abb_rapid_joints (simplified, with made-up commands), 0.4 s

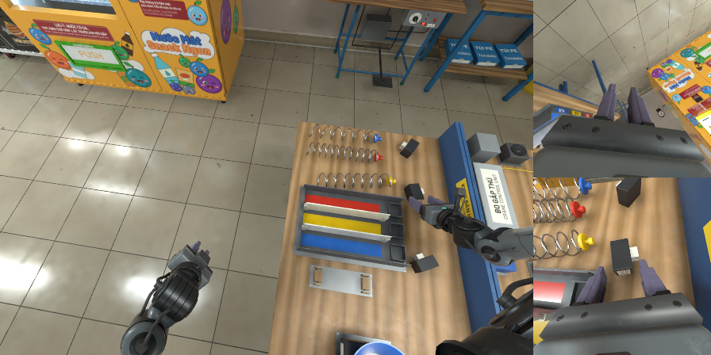R joints -19 81 -67 85 40 -18 -76, 232 -660 53, 65 -31 -70, -44 -90 0, 58. L joints -1 24 -35 119 -24 -67 -11, 418 66 168, 52 -25 -82, 85 25 46, 24. Torso joints 614. Base. Camera 214 -31 886, 39 -22 -90, -49 -87 0
T_ROB_R: MoveAbsJ [-19.0,81.4,-66.9,84.9,40.5,-18.3,-76.0], v10, fine, tool0;
T_ROB_R: g_MoveTo 57.9;
T_ROB_L: MoveAbsJ [-0.9,24.3,-34.6,118.7,-24.3,-67.3,-10.5], v10, fine, tool0;
T_ROB_L: g_MoveTo 23.9;
Set_torso [613.8];
Set_base [0.0,0.0,0.0];

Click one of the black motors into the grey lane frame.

T_ROB_R: MoveAbsJ [-16.5,78.3,-65.5,80.1,36.6,-16.2,-76.0], v60, fine, tool0;
